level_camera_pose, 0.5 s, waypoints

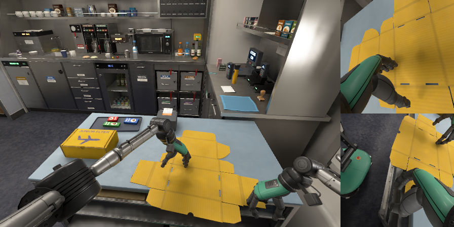R 321 586 290, 11 96 -26, -91 20 35, 40, tips 15 19 124, 24 74 125, 7 74 126, -10 41 66, -22 39 59. L 16 563 487, -25 97 -6, -94 -25 -24, 90, tips 15 5 124, 21 -100 126, 4 -99 125, -12 -100 122, -28 -97 105. Base. Head 13 30. Camera 594, 0 52 85, 100 1 0
R580647322511596474409520535040t500500500i500500500m500500500r500500500l500500500 L504641372475597494406475476090t500500500i500500500m500500500r500500500l500500500 B500500500 E500500

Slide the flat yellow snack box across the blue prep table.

R584647328512596474409521536040m499500499l501500500 L504641372475597494406474476090r500499500
